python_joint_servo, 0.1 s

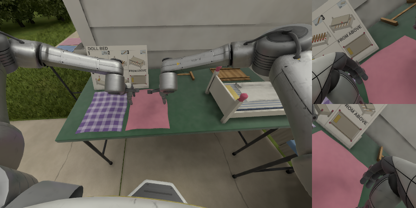R joints 96 33 -97 95 -124 63 -94, 628 15 71, 3 -7 -100, 99 15 2, 50, tips 13 18 134, 25 84 136, 6 84 135, -11 85 132. L joints 89 65 -98 115 -131 59 -84, 598 208 75, 4 -6 -100, -99 -15 -3, 50, tips 13 -18 134, 25 -84 136, 6 -84 136, -12 -85 131. Torso joints 631. Base. Head 6 48. Camera 135 10 567, 66 7 -75, 11 -99 0
right.servo_j([1.682, 0.573, -1.697, 1.657, -2.155, 1.096, -1.634])
right.gripper.move(0.050)
right.move_thumb(0.013, 0.018, 0.134)
right.move_index(0.025, 0.084, 0.136)
right.move_middle(0.006, 0.084, 0.135)
right.move_ring(-0.011, 0.085, 0.132)
left.servo_j([1.558, 1.129, -1.715, 2.004, -2.279, 1.038, -1.461])
left.gripper.move(0.050)
left.move_thumb(0.013, -0.018, 0.134)
left.move_index(0.025, -0.084, 0.136)
left.move_middle(0.006, -0.084, 0.136)
left.move_ring(-0.012, -0.085, 0.131)
torso.move(0.631)
base.move(0.000, 0.000, 0.000)
head.move(0.105, 0.837)

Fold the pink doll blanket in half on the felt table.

right.servo_j([1.653, 0.547, -1.708, 1.639, -2.196, 1.087, -1.610])
right.move_thumb(0.013, 0.017, 0.134)
right.move_ring(-0.012, 0.085, 0.132)
left.servo_j([1.516, 1.106, -1.718, 1.990, -2.334, 1.032, -1.432])
left.move_index(0.025, -0.083, 0.136)
left.move_middle(0.006, -0.083, 0.136)
